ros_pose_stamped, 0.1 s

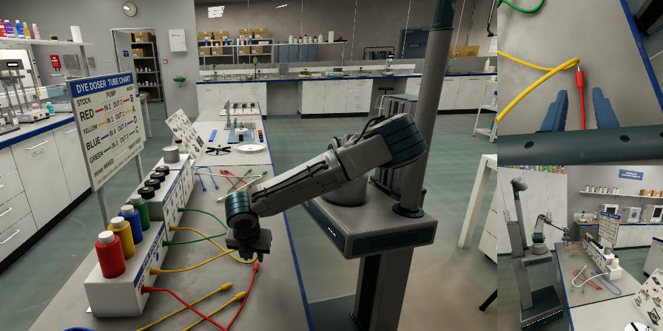R 433 178 74, -20 -40 -89, -89 45 0, 31. Base. Camera 581 835 599, -20 -91 -35, -97 22 -3
pose: {position: {x: 0.4334, y: 0.1782, z: 0.0741}, orientation: {x: 0.512, y: -0.827, z: 0.122, w: 0.197}}
gripper: {position: 0.0306}
base: {forward: 0.0000, left: 0.0000, turn_left: 0.000}

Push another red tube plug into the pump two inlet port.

pose: {position: {x: 0.4333, y: 0.1774, z: 0.0700}, orientation: {x: 0.512, y: -0.827, z: 0.124, w: 0.198}}
base: {forward: 0.0001, left: 0.0000, turn_left: 0.000}
